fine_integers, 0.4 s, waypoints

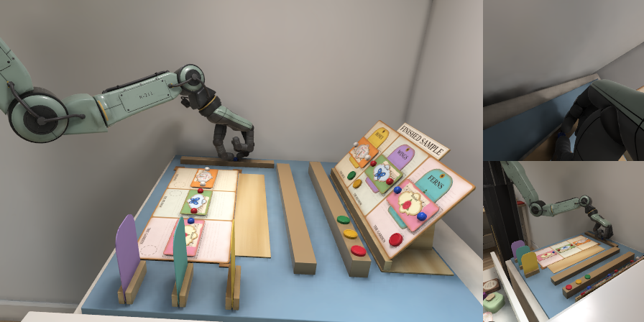R 705 144 32, 5 -21 -98, 99 10 3, 0, tips 23 42 128, 25 69 131, 8 52 87, -13 48 77. Camera 440 -684 378, 30 88 -37, 95 -31 4
70514,14367,3160,19921,21886,-1788,0,2253,4174,12801,2477,6899,13059,760,5231,8669,-1325,4813,7692

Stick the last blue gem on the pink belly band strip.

68271,10493,6104,19910,21885,-1785,0,2253,4374,12801,2477,6599,12959,860,5226,8166,-1325,4914,7267
